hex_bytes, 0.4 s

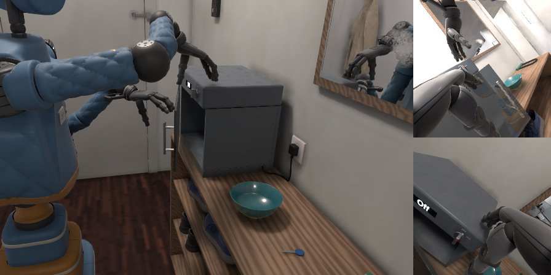R -25 245 1098, 10 99 5, 92 -11 36, 96, tips 17 -13 122, 29 106 123, 6 107 125, -18 107 121. L -170 413 1163, 56 79 -25, -73 61 31, 96, tips 17 13 122, 29 -106 123, 6 -107 124, -18 -107 122. Camera 1429, 2 39 92, 100 -5 0

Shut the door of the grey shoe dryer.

85981C9128298077F000080080080080080080080080080080080080090A51EA7384F822842000800800800800800800800800800800800800
